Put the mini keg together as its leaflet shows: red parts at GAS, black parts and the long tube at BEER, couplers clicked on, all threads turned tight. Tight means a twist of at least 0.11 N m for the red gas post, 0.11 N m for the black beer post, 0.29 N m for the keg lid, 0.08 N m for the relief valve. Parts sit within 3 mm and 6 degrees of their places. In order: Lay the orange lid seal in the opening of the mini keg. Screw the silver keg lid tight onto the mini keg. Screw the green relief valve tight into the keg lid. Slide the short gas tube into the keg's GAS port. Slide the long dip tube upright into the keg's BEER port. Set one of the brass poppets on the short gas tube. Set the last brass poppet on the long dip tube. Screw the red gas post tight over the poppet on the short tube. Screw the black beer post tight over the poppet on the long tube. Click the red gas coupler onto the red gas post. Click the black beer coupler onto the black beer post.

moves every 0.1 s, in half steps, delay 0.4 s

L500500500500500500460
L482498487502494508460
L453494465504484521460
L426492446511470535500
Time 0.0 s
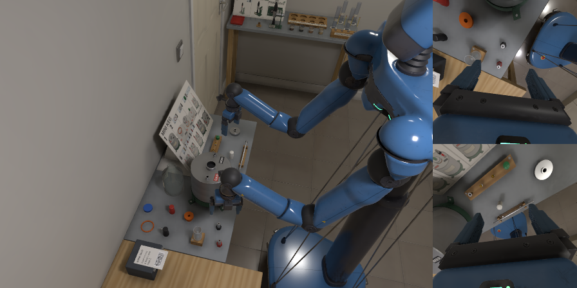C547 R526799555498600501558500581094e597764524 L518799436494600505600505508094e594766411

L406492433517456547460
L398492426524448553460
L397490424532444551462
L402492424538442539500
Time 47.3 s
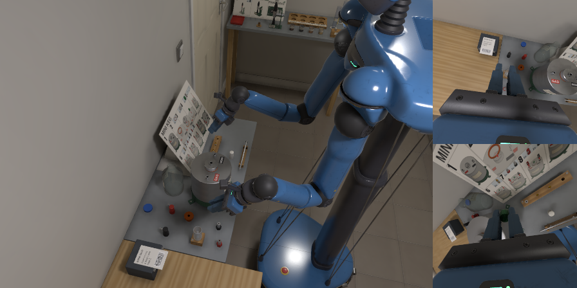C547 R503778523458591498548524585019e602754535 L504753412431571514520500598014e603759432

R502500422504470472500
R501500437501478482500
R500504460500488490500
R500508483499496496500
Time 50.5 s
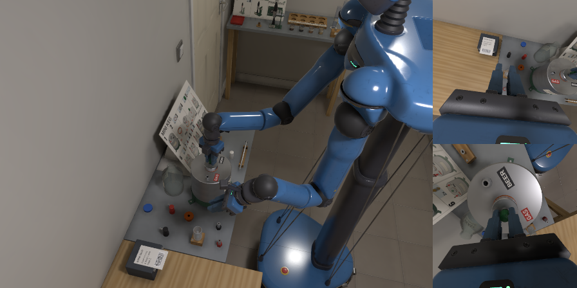C547 R503785489500600500568500427019e577739518 L504753412431571514520500598014e603759432

R500502500500604500500
R500502500500604500500
R500502500500606500500
R500502500500606500500
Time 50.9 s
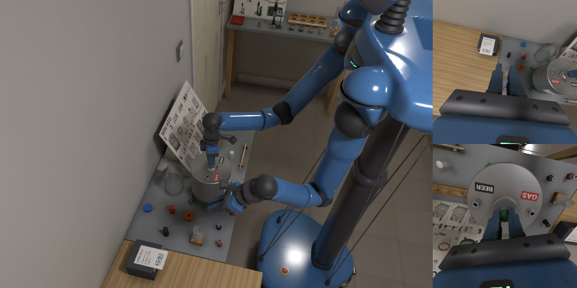C547 R503785490500600500494500400019e577739518 L504753412431571514520500598014e603759432

R500502500500604500500
R500502500500604500500
R500502500500606500500
R500502500500606500500
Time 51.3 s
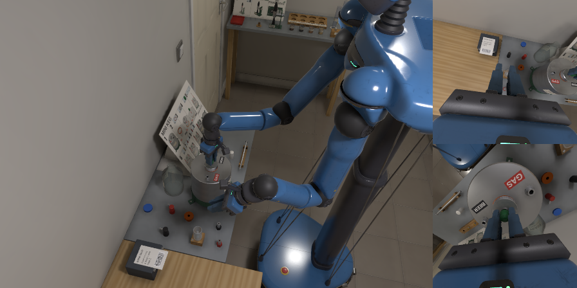C547 R503785490500600500424500435019e577739518 L504753412431571514520500598014e603759432

R500502500500606500500
R499502498500604500500
R499502498500604500500
R499502498500598500500
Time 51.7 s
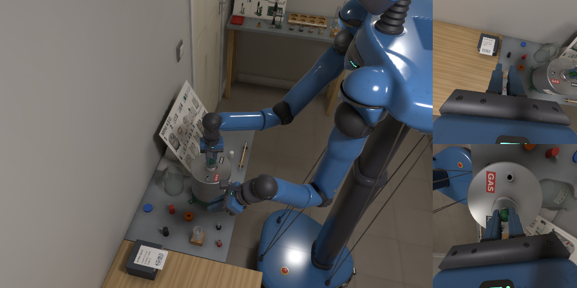C547 R503785490500600500400500510019e577739518 L504753412431571514520500598014e603759432

R499502498500560500500
R499502498500522500500
hold
hold
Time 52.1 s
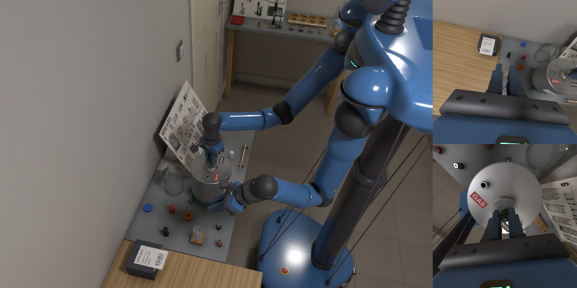C547 R504785490500600500436500577019e577739518 L505753412431571514520500598014e603759432

R500500500
hold
hold
hold
hold
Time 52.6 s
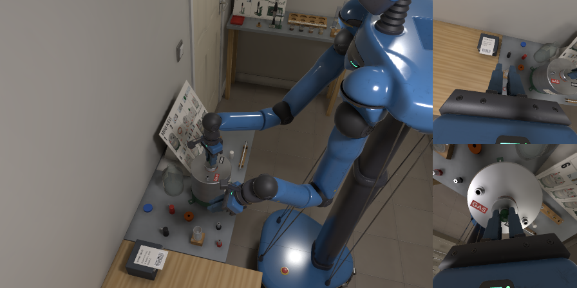C547 R504785490500600500444500583019e577739518 L504753412431571514520500598014e603759432

hold
hold
hold
R500500500500500500510
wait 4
R500500500500470500500
R500500500500426500500
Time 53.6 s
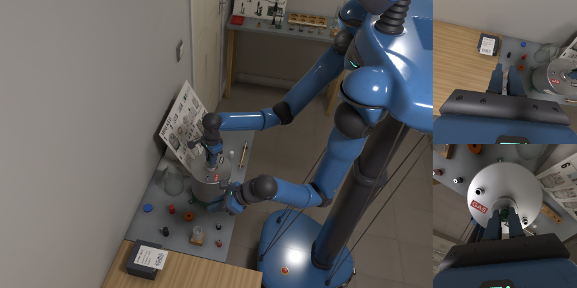C547 R504785490500600500444500583022e577739518 L504753412431571514520500598014e603759432

R500500500499400498500
R500500500499394498500
R500498503500392500500
R501498502500392500500
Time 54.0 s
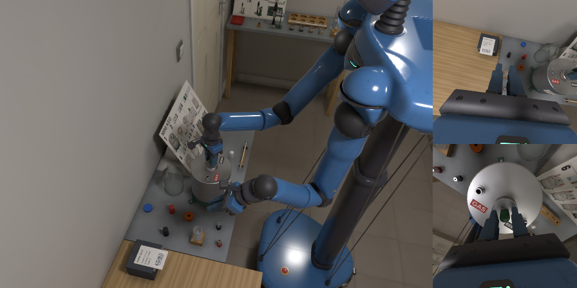C547 R503785490500600500430500572029e577739518 L504753412431571514520500598014e603759432

R500500500500392500500
R500500500500392500500
R500498500500392500500
R500498500500392500500
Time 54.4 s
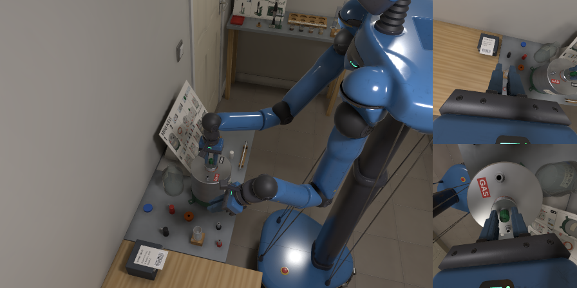C547 R503785490500600500400500498029e577739518 L504753412431571514520500598014e603759432

R500500500499392498500
R500500500499392498500
R500500500500392500500
R502500499500392500500
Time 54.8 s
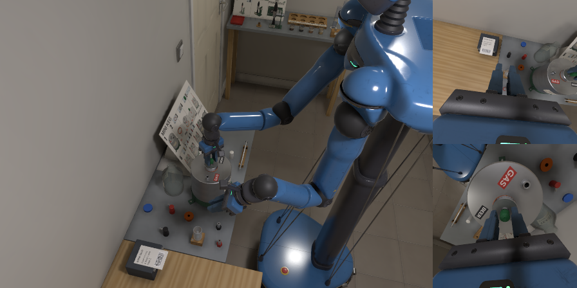C547 R503785490500600501435500424029e577739518 L504753412431571514520500598014e603759432

R502498499500392500500
R500498500500392500500
R501500502500392500500
R501500502500392500500
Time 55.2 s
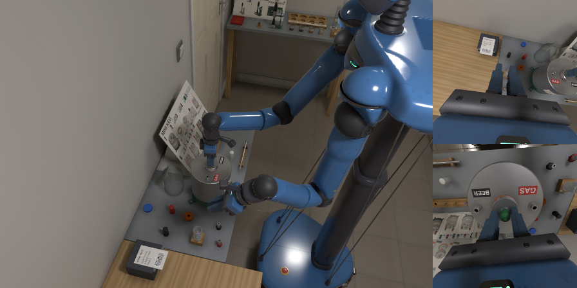C547 R503785490500600500512500401029e577739518 L504753412431571514520500598014e603759432

R500500500500392500500
R500500500500394500500
R500498500500394500500
R500498500500392500500
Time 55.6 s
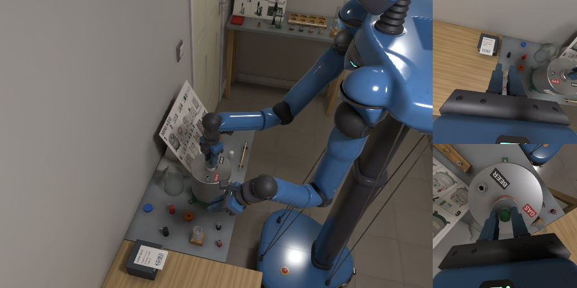C547 R503785490500600500582500443029e577739518 L504753412431571514520500598014e603759432

R500498500500392500500
R502500499500392500500
R502500499500392500500
R500500500500392500500
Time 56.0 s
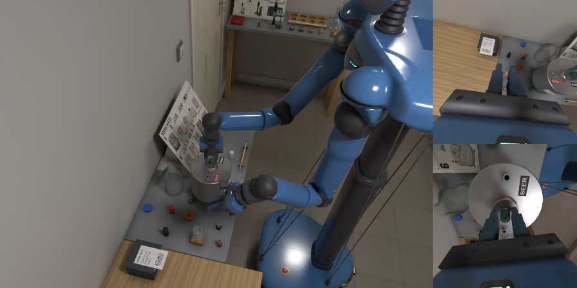C547 R503785490500600500598500522029e577739518 L504753412431571514520500598014e603759432

R501498502500392500500
R501498502500394500500
R500500500500422500500
R500500500500466500500
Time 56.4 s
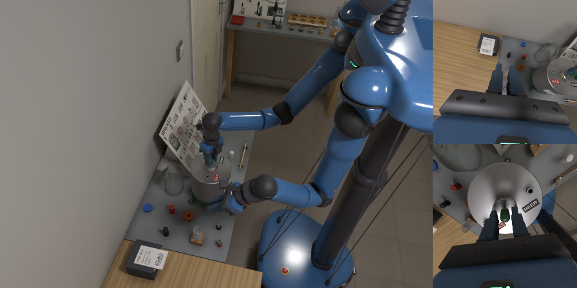C547 R503785490500600500549500587029e577739518 L504753412431571514520500598014e603759432

hold
hold
R500500500500500500481
hold
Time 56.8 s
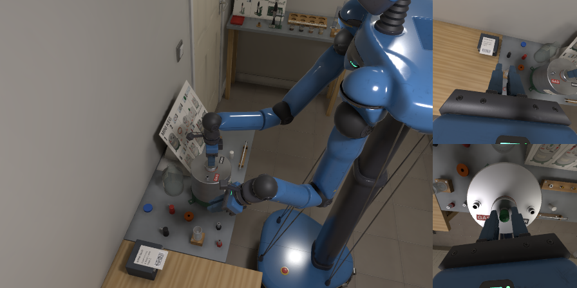C547 R503785490500600500486500599029e577739518 L504753412431571514520500598014e603759432

hold
hold
hold
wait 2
R501498502500530500500
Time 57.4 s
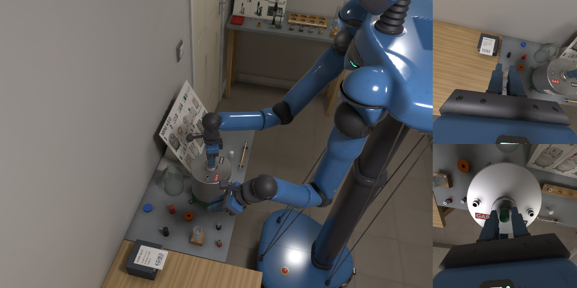C547 R503785490500600500484500599022e577739518 L504753412431571514520500598014e603759432

R501500502500574500500
R501500502500600500500
R501500502500608500500
R500500500500608500500
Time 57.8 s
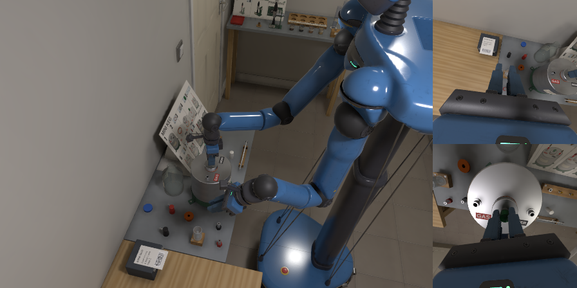C547 R503785490500600500488500599018e577739518 L504753412431571514520500598014e603759432

R500500500500608500500
R500498500500608500500
R500498500500608500500
R500500500500606500500
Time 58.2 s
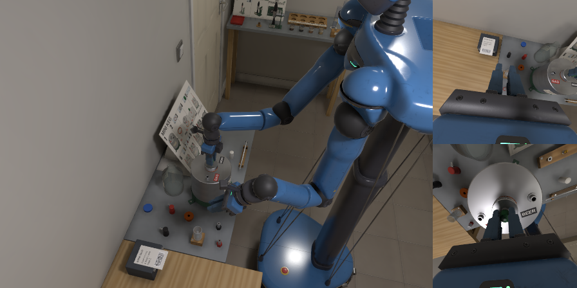C547 R503785490500600500560500580018e577739518 L504753412431571514520500598014e603759432

R500500500500608500500
R500500500500608500500
R500500500500608500500
R500500500500608500500
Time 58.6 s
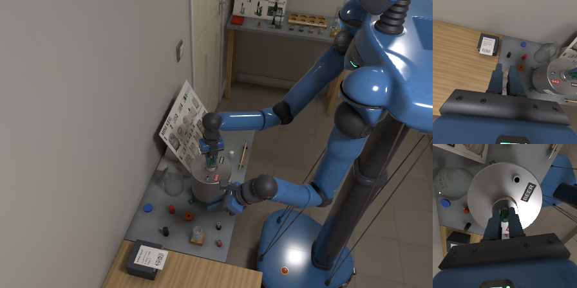C547 R503785490500600500599500510018e577739518 L504753412431571514520500598014e603759432

R498500501500608500500
R498500501500608500500
R498500501500608500500
R498500501500608500500
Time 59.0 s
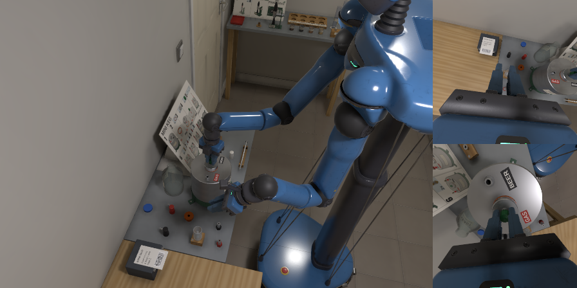C547 R504785490500600500574500433018e577739518 L504753412431571514520500598014e603759432

R498500501500608500500
R498498501502608499500
R498498501502608499500
R498500501500608500500
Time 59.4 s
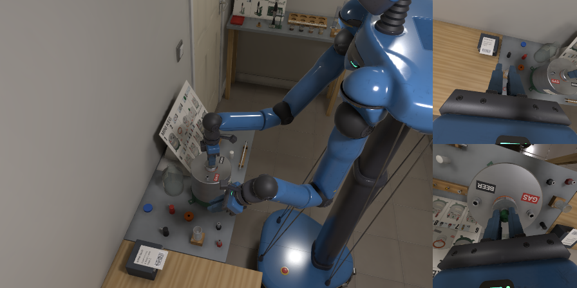C547 R504785490500600500500500400018e577739518 L504753412431571514520500598014e603759432

R498500501500608500500
R498500501500608500500
R498500501500608500500
R500500503502608499500
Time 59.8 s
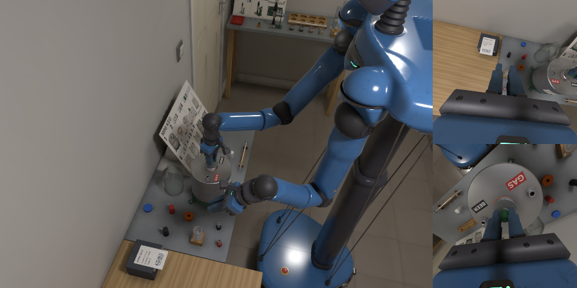C547 R504785489500600500426500433018e577739518 L504753412431571514520500598014e603759432

R500500503502608499500
R501500502500610500500
R501500502500608500500
R501500502502578499500
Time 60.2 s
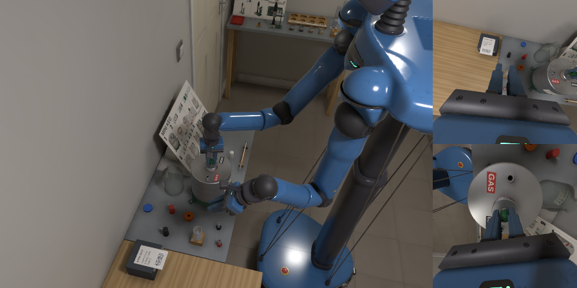C547 R503785489500600500400500509018e577739518 L504753412431571514520500598014e603759432

R500500500500534500500
R500498500500508500500
hold
hold
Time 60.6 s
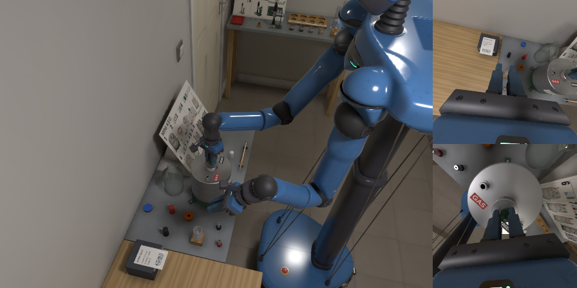C547 R503785489500600500438500578018e577739518 L504753412431571514520500598014e603759432

hold
hold
hold
hold
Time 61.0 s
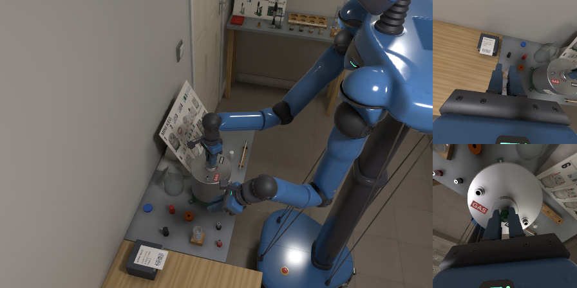C547 R503785489500600500444500583018e577739518 L504753412431571514520500598014e603759432

R500498500500500500510
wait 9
R502500499500490500500
R502500499500450500500
R500500500500410500500
R501500502500394500500
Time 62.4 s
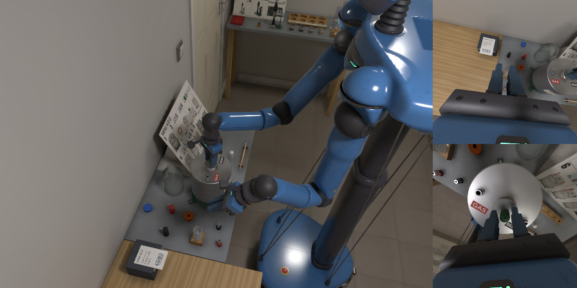C547 R503785489500600500444500583028e577739518 L504753412431571514520500598014e603759432

R501498502500392500500
R500498500500392500500
R500500500500394500500
R500500500500394500500
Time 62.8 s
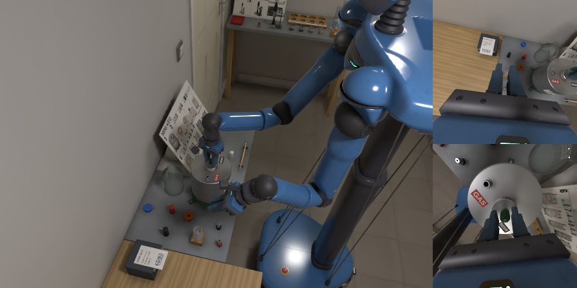C547 R503785489500600500408500539028e577739518 L504753412431571514520500598014e603759432

R500500500500392500500
R500500500500392500500
R500500500500392500500
R500500500500392500500
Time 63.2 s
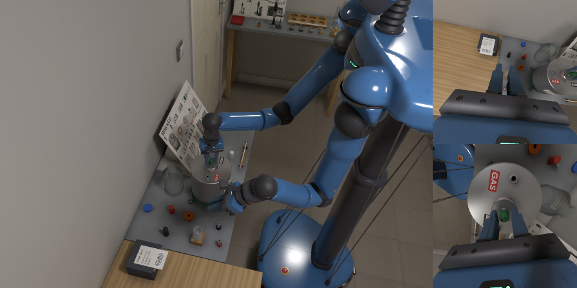C547 R503785489500600500409500458028e577739518 L504753412431571514520500598014e603759432

R500498500500392500500
R503498500500392500500
R503500500500392500500
R500500500502392499500
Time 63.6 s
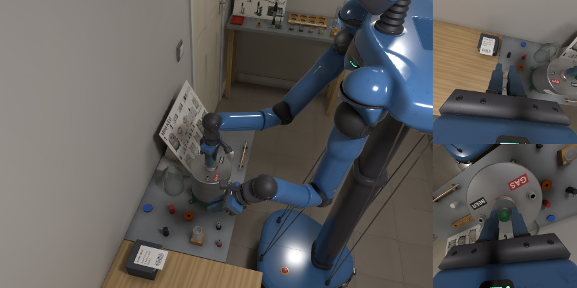C547 R503785489500600500470500404028e577739518 L504753412431571514520500598014e603759432

R500500500502392499500
R500500500500392500500
R500500500500392500500
R500498500500394500500
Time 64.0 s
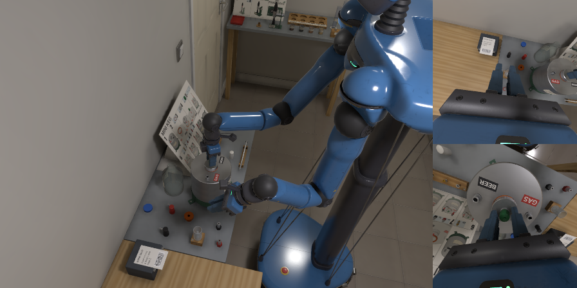C547 R503785489500600500551500414028e577739518 L504753412431571514520500598014e603759432

R500498500500392500500
R500500500500392500500
R500500500500392500500
R500498500500392500500
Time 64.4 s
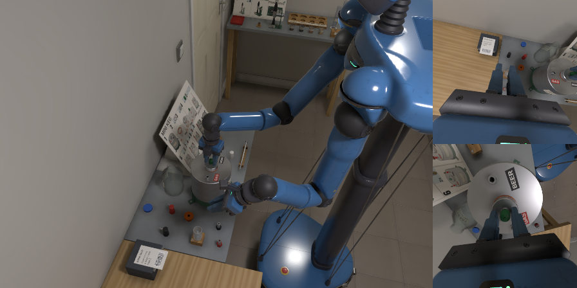C547 R503785489500600500598500480028e577739518 L504753412431571514520500598014e603759432

R502498499500394500500
R502500499499392498500
R501500502499392498500
R501500502498392501500
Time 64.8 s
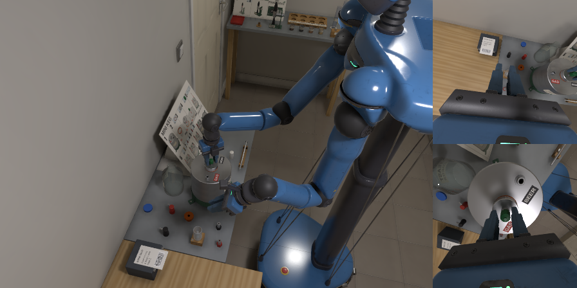C547 R503785489500600500581500559028e577739518 L504753412431571514520500598014e603759432

R500500500498404501500
R500498500500444500500
R500498500500482500500
hold
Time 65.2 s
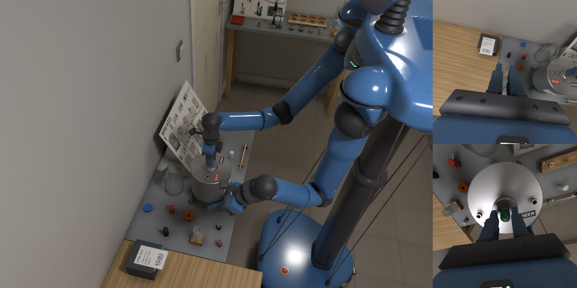C547 R503785489500600500510500599028e577739518 L504753412431571514520500598014e603759432

hold
hold
R500500500500500500481
hold
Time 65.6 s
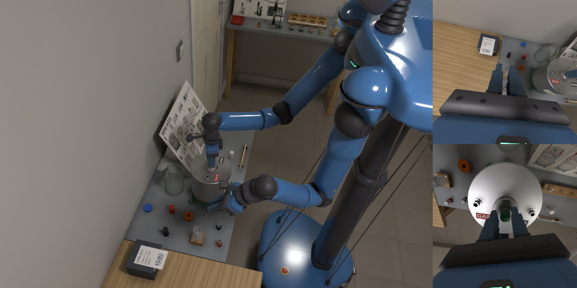C547 R503785489500600500485501599028e577739518 L504753412431571514520500598014e603759432

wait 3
R502500499500530500500
R502500499500574500500
R502500499500600500500
R502500499500606500500
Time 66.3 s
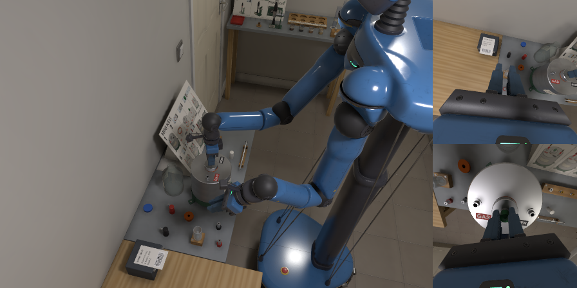C547 R503785490500600500485500599019e577739518 L504753412431571514520500598014e603759432

R502500499500608500500
R500500497500608500500
R500500497502608499500
R500500497500608500500
